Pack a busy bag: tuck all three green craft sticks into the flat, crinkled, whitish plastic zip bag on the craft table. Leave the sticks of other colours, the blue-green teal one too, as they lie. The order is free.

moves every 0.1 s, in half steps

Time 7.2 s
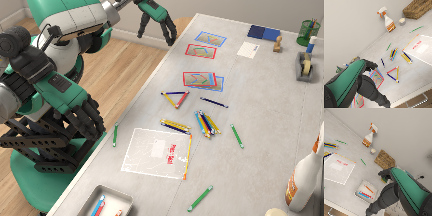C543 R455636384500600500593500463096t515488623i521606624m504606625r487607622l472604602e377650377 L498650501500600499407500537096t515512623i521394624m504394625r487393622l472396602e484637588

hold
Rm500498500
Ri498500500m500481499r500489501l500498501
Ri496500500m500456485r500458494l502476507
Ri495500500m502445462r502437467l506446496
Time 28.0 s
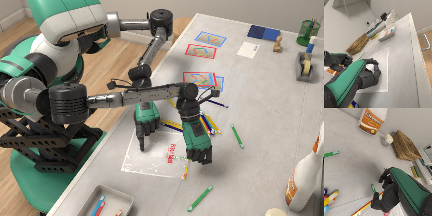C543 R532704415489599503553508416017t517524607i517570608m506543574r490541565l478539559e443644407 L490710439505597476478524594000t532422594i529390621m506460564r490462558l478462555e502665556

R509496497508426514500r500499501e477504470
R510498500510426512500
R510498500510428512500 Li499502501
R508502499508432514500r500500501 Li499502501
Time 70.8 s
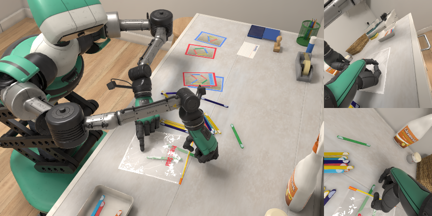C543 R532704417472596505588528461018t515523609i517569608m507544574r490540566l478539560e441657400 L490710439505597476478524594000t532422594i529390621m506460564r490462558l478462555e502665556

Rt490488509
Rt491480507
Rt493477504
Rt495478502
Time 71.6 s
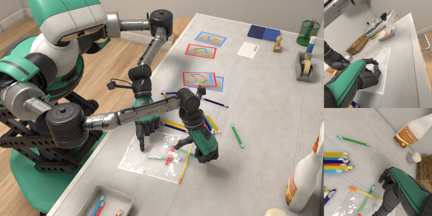C543 R532704417472596505588528460062t500480616i517569608m507544574r490540566l478539560e441657400 L490710439505597476478524594000t532422594i529390621m506460564r490462558l478462555e502665556

Rt499493498 Li500502501
Rt499494497 L500502500
Rt499495497
Li500504502
hold
R500500500 Li500503502
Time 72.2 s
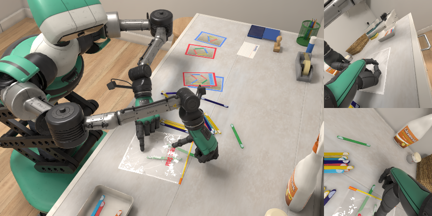C543 R532704417472596505588528460070t499472613i517569608m507544574r490540566l478539560e441657400 L490710439505597476478525594000t532422594i529391621m506460564r490462558l478462555e502665556

R500504502498500498500
R499508506497500493500 Li500502501
R499510506497498493500 L498502500
R500510502
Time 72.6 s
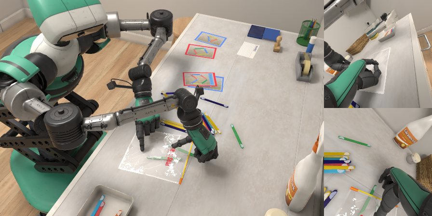C543 R532705418475597503589524461070t499472613i517569608m507544574r490540566l478539560e440657399 L490710439505597476478525594000t532422594i529390622m506460564r490462558l478462555e502665556

R500510500
R500508500 L500502500
R498506500
R498506500
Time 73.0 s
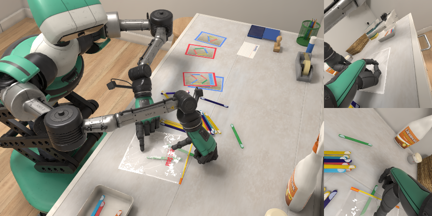C543 R532707418475597503589524461070t499472613i517569608m507544574r490540566l478539560e440658399 L490710439505597476478525594000t532422594i529390622m506460564r490462558l478462555e502665556

R500506500 L500500500
R500506500 Li500502500
R500506500 L500502500
R500498500
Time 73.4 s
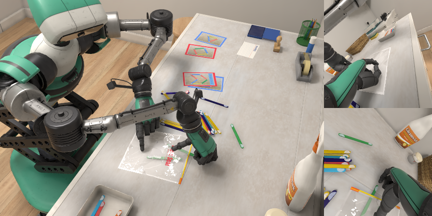C543 R532708417476597503589524461069t499472613i517568607m507544574r490540566l478539560e440658398 L490710439505597476478524594000t532422594i529391621m506460564r490462558l478462555e502665556

hold
hold
hold
Li499502501
hold
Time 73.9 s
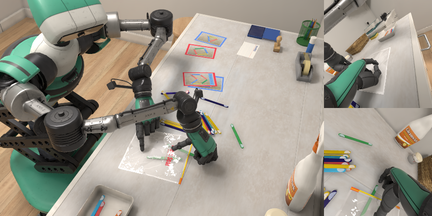C543 R532708418475597503589524461070t499472613i517569608m507544574r490540566l478539560e440658398 L490710439505597476478524594000t532422594i529390621m506460564r490462558l478462555e502665556

R495500503
R490500508500500498500
R484500509
R480500509
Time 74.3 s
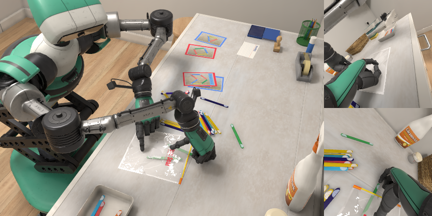C543 R530708419476597503589523461070t499472613i517569608m507544574r490540566l478539560e439658397 L490710439505597476478524594000t532422594i529390621m506460564r490462558l478462555e502665556

R481500505
R483500505
R487500504
hold
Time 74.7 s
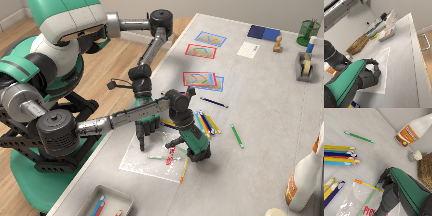C543 R526708420476597503589523461070t499472613i517569608m507544574r490540566l478539560e437658395 L490710439505597476478524594000t532422594i529390621m506460564r490462558l478462555e502665556

hold
hold
hold
hold
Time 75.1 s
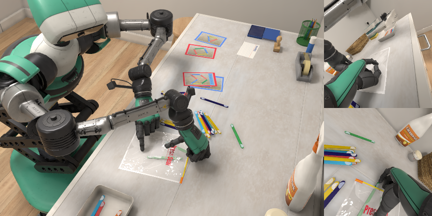C543 R526708420476597503589523461070t499472613i517569608m507544574r490540566l478539560e437658395 L490710439505597476478524594000t532422594i529390621m506460564r490462558l478462555e502665556

Li500501501
hold
hold
Li500502501
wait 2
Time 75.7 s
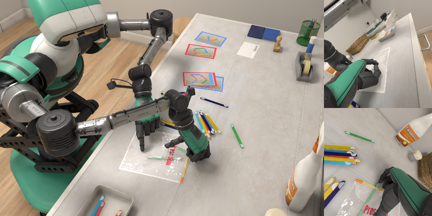C543 R526708420476597503589523461070t499472613i517569608m507544574r490540566l478539560e437658395 L490710439505597476478524594000t532422594i529390622m506460564r490462558l478462555e502665556

R502500502500506500500
R505500505500514500500 Li500503501
R499500506498512500500
R489500506 Li500503500
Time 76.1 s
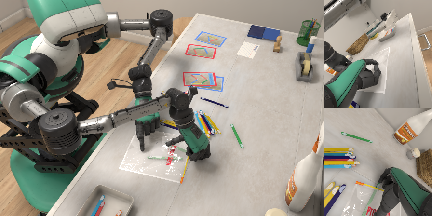C543 R526708421477597504586523455070t499472613i517569608m507544574r490540566l478539560e438658396 L490710439505597476478524594000t532422594i529390622m506460564r490462558l478462555e502665556

R485500506
hold
hold
hold
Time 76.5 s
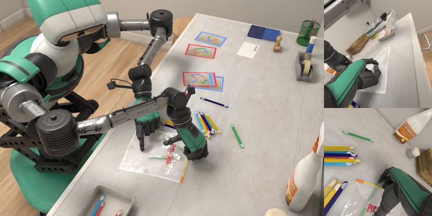C543 R525708421477597504586523455070t499472613i517569608m507544574r490540566l478539560e437658395 L490710439505597476478524594000t532422594i529391621m506460564r490462558l478462555e502665556

hold
R500500500 Li499502501
L500502500
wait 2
R504500501
R504502503 Li500502502
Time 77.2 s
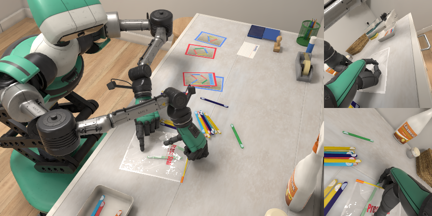C543 R525708422476597504586523455070t499472613i517569608m507544574r490540566l478539560e437658395 L490710439505597476478524594000t532422594i529390621m506460564r490462558l478462555e502665556

R497502504
R489500506 Li500502501
R487500506
R491500505
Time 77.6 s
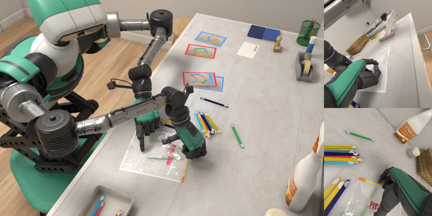C543 R524708423477597504586522455070t499472613i517569608m507544574r490540566l478539560e436658394 L490710439505597476478525594000t532422594i529389621m506460564r490462558l478462555e502665556

R496500501
hold
Li499503501
hold
hold
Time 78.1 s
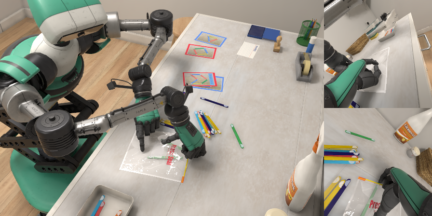C543 R523708423477597504586523455070t499472613i517569608m507544574r490540566l478539560e436658394 L490710439505597476478524594000t532422594i529390621m506460564r490462558l478462555e502665556

R498502498502492500500 Li500504501
R496504497500484500500
R492504501500486500500
R489502506e493492495
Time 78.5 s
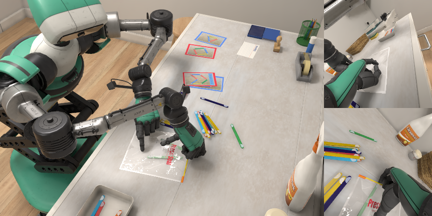C543 R523708423477597502589522461070t499472613i517569607m507544574r490540566l478539560e435659393 L490710439505597476478524594000t532422594i529390621m506460564r490462558l478462555e502665556

R491502507e494494497
hold
hold
R498502500
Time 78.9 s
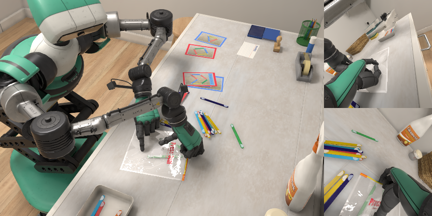C543 R522708423477597502590522462070t499472613i517570608m507544574r490540566l478539560e434658392 L490710439505597476478524594000t532422594i529391621m506460564r490462558l478462555e502665556

hold
hold
hold
Li499502501
